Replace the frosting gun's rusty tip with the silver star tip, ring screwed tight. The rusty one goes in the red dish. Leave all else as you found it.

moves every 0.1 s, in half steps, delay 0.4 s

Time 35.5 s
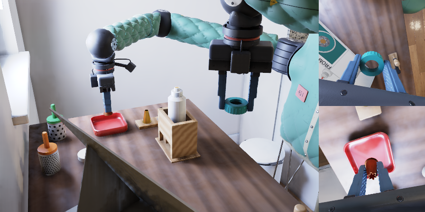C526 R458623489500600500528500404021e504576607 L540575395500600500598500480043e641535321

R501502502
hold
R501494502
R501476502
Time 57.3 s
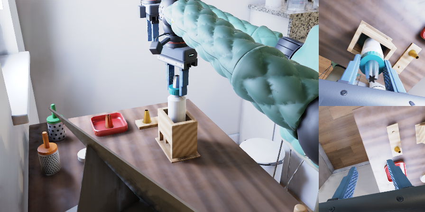C526 R495575525500600500528500404058e527560639 L513592457500600500458500591043e567561347

L502498499
hold
hold
hold
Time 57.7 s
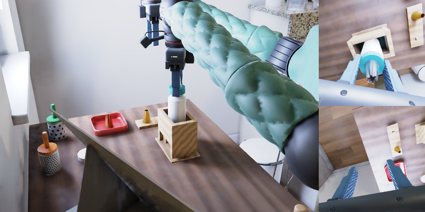C526 R495575525500600500528500404058e527560640 L513592457500600500523500597043e565567347

L502496499500454500500e504488499
L502496499500408500500
L504496499501390502500e512470499
L504498499501388502500
L503498498500390500500e511470502
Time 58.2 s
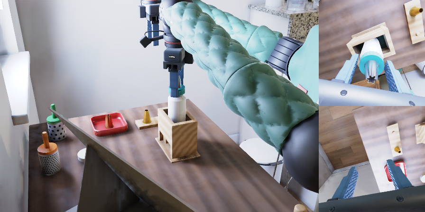C526 R495575525500600500528500404058e527560639 L513592457500600500522500598053e565566347

L501498497500390500500
L502496499500390500500e513468501
L503496498500390500500
L503496498501388502500e513464505
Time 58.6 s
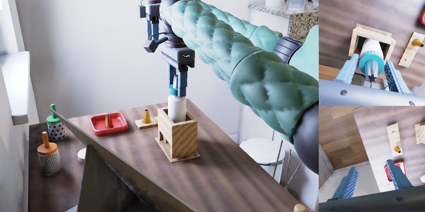C526 R496575525500600500528500404058e527560640 L513592457500600500444500583053e569559346

L503498498501388502500
L503496501500390500500e510466508
L503498501502388499500
L502496499500388500500e512464511
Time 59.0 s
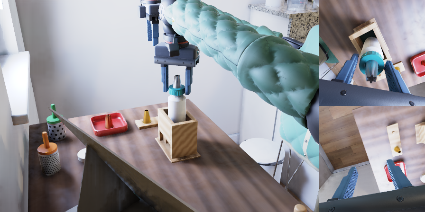C526 R495575525500600500528500404058e527560639 L513592457500600500401500514053e572550347

L503498498500388500500
L503496498501388502500e513462513
L503496498501388502500
L502496499500390500500e514458517
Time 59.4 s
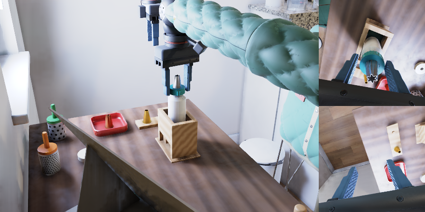C526 R495575525500600500528500404058e527560640 L513592457500600500423500436053e576541348

L502498499500388500500
L503496501500390500500e515460519
L504496499501390502500
L503496498501390502500e516456523
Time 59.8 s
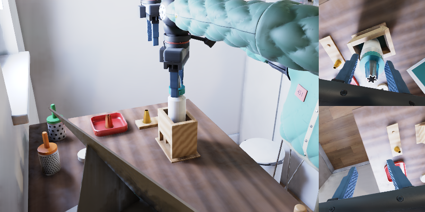C526 R495575525500600500528500404058e527560639 L513592457500600500486500401053e580534350

L503498498500390500500
L502496499500390500500e517452532
L502498499501398502500
L502496499501436502500
